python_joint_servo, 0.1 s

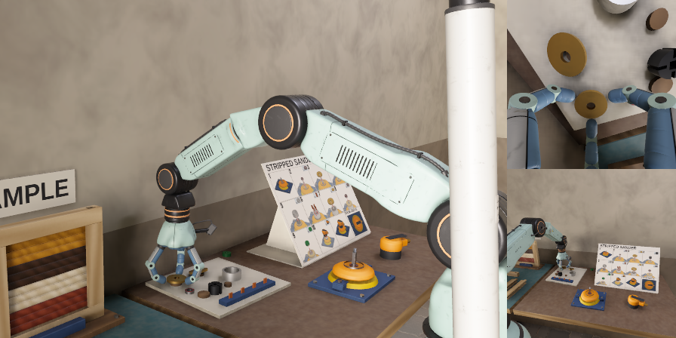R joints 2 56 60 0 57 -126, 640 -21 867, 0 0 -100, -57 82 0, 54, tips 0 -35 136, 30 18 135, -30 17 136. Torso joints 288. Base. Camera -204 850 1365, 57 -80 -18, -81 -59 3
arm.servo_j([0.031, 0.971, 1.049, 0.000, 0.996, -2.207])
arm.gripper.move(0.054)
arm.move_thumb(0.000, -0.035, 0.136)
arm.move_index(0.030, 0.018, 0.135)
arm.move_middle(-0.030, 0.017, 0.136)
torso.move(0.288)
base.move(0.000, 0.000, 0.000)

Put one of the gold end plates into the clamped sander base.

arm.servo_j([0.031, 0.980, 1.048, 0.000, 0.987, -2.207])
arm.move_thumb(0.000, -0.034, 0.135)
arm.move_middle(-0.030, 0.018, 0.136)
